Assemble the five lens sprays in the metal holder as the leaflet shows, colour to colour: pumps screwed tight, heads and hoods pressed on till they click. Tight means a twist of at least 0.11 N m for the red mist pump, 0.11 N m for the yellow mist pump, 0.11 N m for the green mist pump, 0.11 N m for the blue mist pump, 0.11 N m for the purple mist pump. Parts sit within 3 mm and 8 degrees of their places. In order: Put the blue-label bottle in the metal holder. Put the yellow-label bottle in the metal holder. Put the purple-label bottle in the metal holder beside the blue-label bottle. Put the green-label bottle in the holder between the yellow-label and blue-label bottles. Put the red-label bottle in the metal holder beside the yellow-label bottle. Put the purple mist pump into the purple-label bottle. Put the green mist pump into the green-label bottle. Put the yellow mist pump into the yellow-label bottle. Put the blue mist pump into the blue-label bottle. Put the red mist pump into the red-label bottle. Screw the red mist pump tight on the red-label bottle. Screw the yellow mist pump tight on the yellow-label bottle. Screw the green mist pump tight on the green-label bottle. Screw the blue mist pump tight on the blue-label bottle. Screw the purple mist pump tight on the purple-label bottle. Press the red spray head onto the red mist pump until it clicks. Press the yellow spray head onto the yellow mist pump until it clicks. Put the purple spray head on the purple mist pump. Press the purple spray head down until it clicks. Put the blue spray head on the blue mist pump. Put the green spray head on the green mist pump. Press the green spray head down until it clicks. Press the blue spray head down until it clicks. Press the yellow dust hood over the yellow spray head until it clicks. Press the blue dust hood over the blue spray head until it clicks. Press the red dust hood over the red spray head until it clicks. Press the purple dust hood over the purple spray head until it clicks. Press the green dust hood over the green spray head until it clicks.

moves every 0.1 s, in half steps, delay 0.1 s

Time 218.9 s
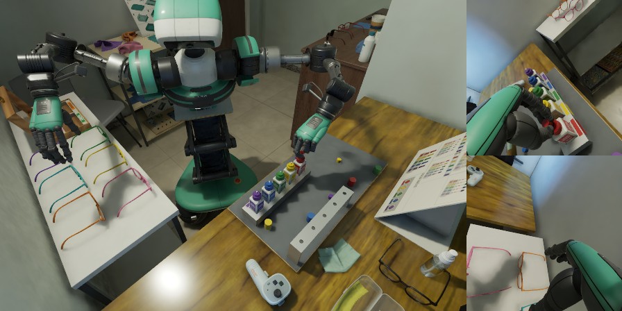C544 R380606377500600499522499402096t515488623i521606624m504606625r487607622l472604602e337574474 L550639395497600496579505561005t515465624i524448625m506442625r490457556l478458551e585603491

L499498502t500498500i500501500m500501500
Lt500501500i500499500m500499500
L502494501t500501500m500499500
L508476503t500502499i500498499m500498499
L520454507500502500500t500502499i500498499m500497499
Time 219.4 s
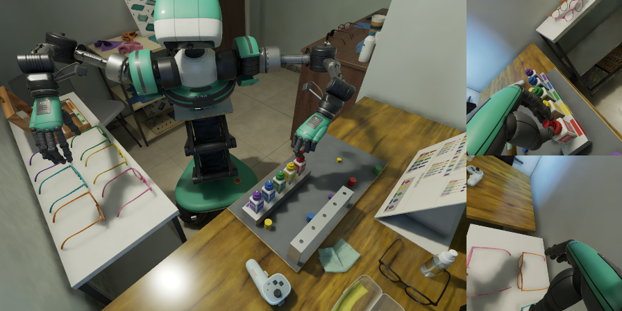C544 R380606376500600499522499402096t515488623i521606624m504606625r487607622l472604602e337574474 L550638395497600496579504561010t515467625i525446626m506441626r490457556l478458551e585603491

L553448522501504498500t500507500i500489500m500492500r500501502l500501502
L590456537503506500500t500511500i500483500m500488500r500503504l500501503
L615474546503506500500t500510500i499485500m500490500r500502506l501502506
L623492549503508500500t500506500m500494500r500501504l500501503
L620518550502508497500
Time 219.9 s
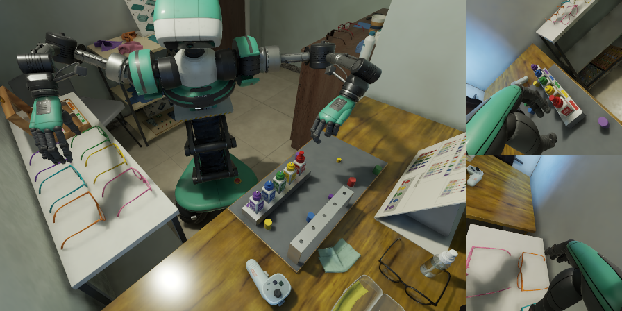C544 R380606376500600499522499402096t515488623i521606624m504606625r487607622l472604602e337574474 L570628403498600497581504558035t515479624i524428625m506428625r490460561l478460555e585602495

L608546546502510497500r500500502l500500502
L584582535504510495500
L555608523504508498500r500500502
L535610514504506498500r500500502l500500502
L524596511r500500502
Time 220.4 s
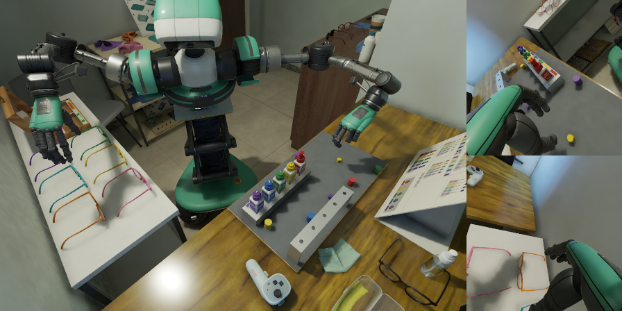C544 R380606376500600499522499402096t515488623i521606624m504606625r487607622l472604602e337574474 L592646412499600499586501552038t515480624i524427625m506427625r490460564l478460558e585604498

L514576508500502497500l501500501
L506554505l501501501
L502528501
hold
hold
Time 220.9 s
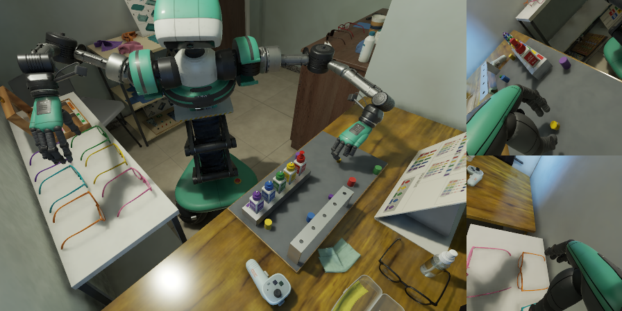C544 R380606376500600499522499402096t515488623i521606624m504606625r487607622l472604602e337574474 L595661413500600499586500551038t515480624i524427625m506427625r490460566l479461560e585606498

hold
L498510499t500495500i500504500m500505500
L498524499
L498530499t500495500i500504500m500505500
L500528500t500496500i500504500m500505500
L500520500t500496500i500504500m500505500
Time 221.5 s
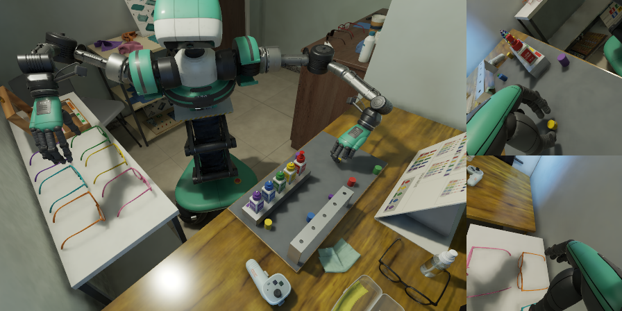C544 R380606376500600499522499402096t515488623i521606624m504606625r487607622l472604602e337574474 L595665413500600499586500551029t515475624i524431625m506432625r490460566l479461560e585607497

L502512501t500496500i500504500m500505500
Lt500496500i500504500m500505500
L500502500t500496500i500504500m500505500
Lt500496500i500504500m500505500
Lt500496500i500504500m500505500
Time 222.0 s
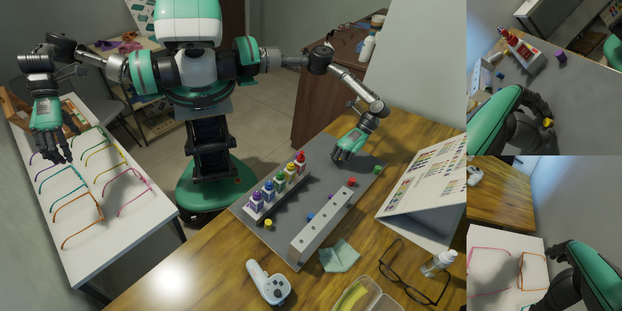C544 R380606376500600499522499402096t515488623i521606624m504606625r487607622l472604602e337574474 L595668412500600499586500551016t515469624i524437625m506440625r490460566l479461560e585607497

Lt500496500i500504500m500505500
L500494500t500501500i500504500m500501500
L500470500i500505500
L497440500t500494499i500501500m500503499
L491408496500504500500t501488497i499501499m500505498r500500498l500500498
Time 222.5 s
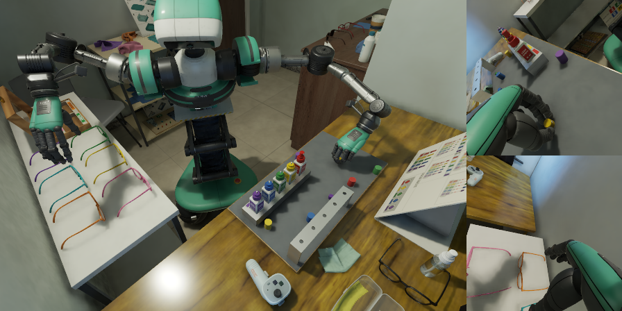C544 R380606376500600499522499402096t515488623i521606624m504606625r487607622l472604602e337574474 L595666412500600499586500551011t515469625i524443626m506443626r490460566l479461560e585607497

L480386490500508500500t501490498i499500499m500504499r500500497l501500497
L468376483500512500500i499503499m499504498r500500497
L455380477502514501500t500492497i499504498m499505497r500500497l501499497
L430406463502518501500t500491497i499505498m499506497r500500497
L405440449500518500500t500489497i499505498r500500497l500500498e497488448
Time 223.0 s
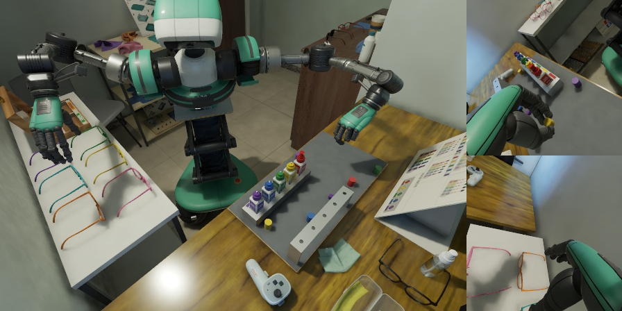C544 R380606376500600499522499402096t515488623i521606624m504606625r487607622l472604602e337574474 L589638410500600499590500544008t516466624i523441625m506444625r490460562l479461556e585604494

L389472442500518500500t500489497r500500497l500500498e494490448
L383490440500518500500l500500498e491494438
L380500440502516501500r500499497l500499498e487500433
L383504440500514500500e483500432
L395508447499510502500e481500438
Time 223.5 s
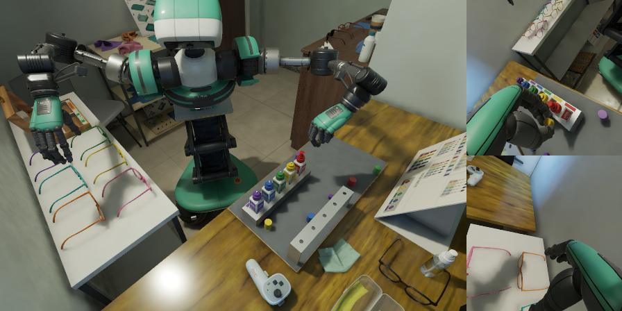C544 R380606376500600499522499402096t515488623i521606624m504606625r487607622l472604602e337574474 L561630395501600500596500529007t516465624i523441625m506445625r490460558l479460553e583602479

L412514457499508502500r499499499l500499499e483500450
L443526473
L471532486499502502500
L490520493r500498499
L498508499
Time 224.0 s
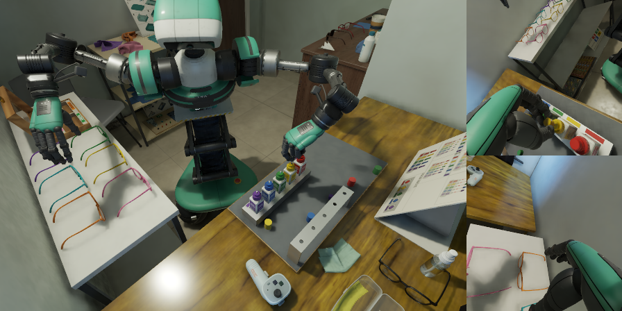C544 R380606376500600499522499402096t515488623i521606624m504606625r487607622l472604602e337575474 L541634385500600500597500523007t516465624i523441625m506445625r490458556l478459551e580603467

hold
hold
hold
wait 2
L502500501t499489496i499506498
hold
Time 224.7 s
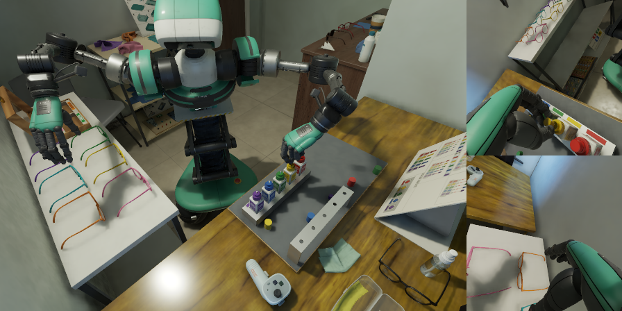C544 R380606376500600499522499402096t515488623i521606624m504606625r487607622l472604602e337574474 L541636385500600500597500523007t516465624i523441625m506445625r490457556l478459551e580604467

hold
hold
L500502500496500502500
L502504501492500504500
L502506501
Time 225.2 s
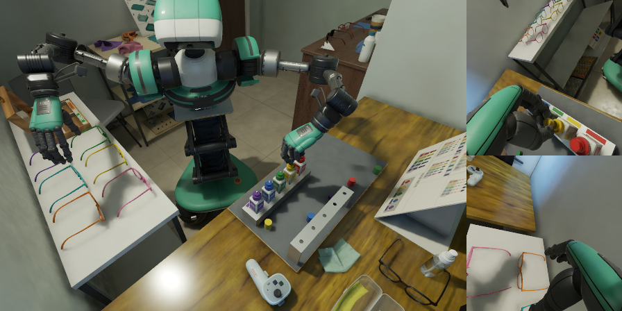C544 R380606376500600499522499402096t515488623i521606624m504606625r487607622l472604602e337574474 L541636385499600499597501523007t515465624i523441625m506445625r490457556l478459551e580604468

L500506500
L500506500
L500506500
Lt499490497
hold
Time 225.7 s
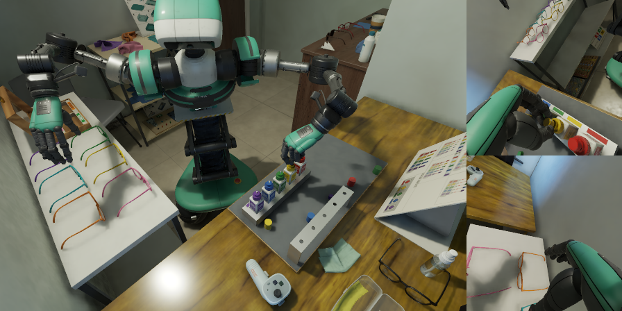C544 R380606376500600499522499402096t515488623i521606624m504606625r487607622l472604602e337574474 L541638385498600496597503523007t515465624i523441625m506445625r490457556l478459551e580605469

hold
L500502500t499485495i499508497m500507497
L500506500t500484494m500508496
L502510501i499508497
L502512501t500484494
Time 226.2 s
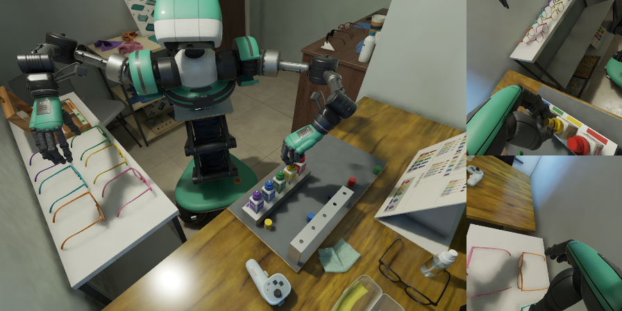C544 R380606376500600499522499402096t515488623i521606624m504606625r487607622l472604602e337574474 L541638385498600496597503523007t515465624i524442625m506445625r490457556l478459551e580605469

L500514503
L502518501
L502520501
L501500498500500500500
L502500501
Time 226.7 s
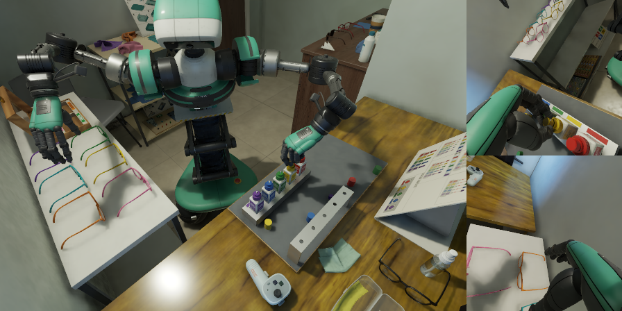C544 R380606377500600499522499402096t515488623i521606624m504606625r487607622l472604602e337574474 L541639385498600495597503523006t514464624i524442624m506445624r490457556l478459551e580605470

hold
hold
hold
hold
L500500500503502500500t501486496i498507498m500507497
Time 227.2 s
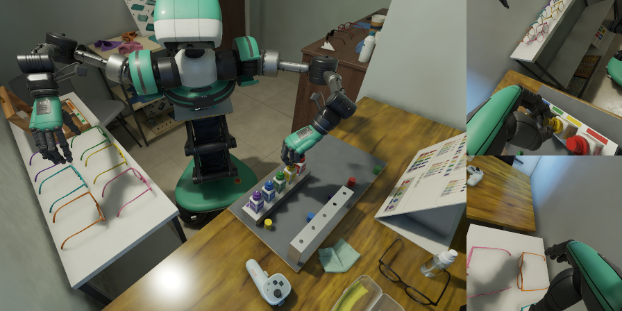C544 R380606376500600499522499402096t515488623i521606624m504606625r487607622l472604602e337574474 L541639385498600495597504523006t514464624i524442625m506445625r490457556l478459551e581605470

L500498500t500494498i499503499m500503499
L500498500501500498500t500501500i500500499m500499500
L502494501i500499500
L502480501t500501500i500498500m500498500
L500468500t500502500i500498500m500498500
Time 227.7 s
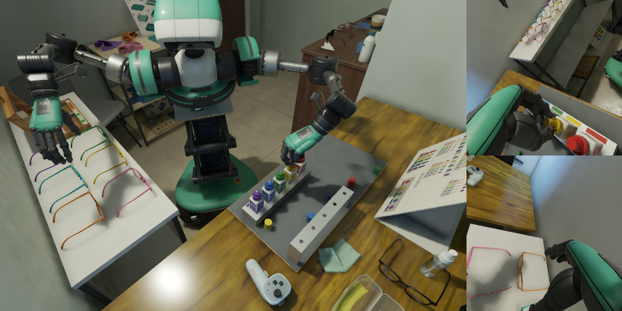C544 R380606376500600499522499402096t515488623i521606624m504606625r487607622l472604602e337575474 L541638385498600496597502522010t515467624i524441625m506444625r490457556l478459551e580605469

L498474499t500504500i500496500m500495500
Lt500507500i500492500m500489500r500500503l500501504
Li500494500m500491500r500502506l500501503
Lr500504505l501502506
Lr500502505l501501504
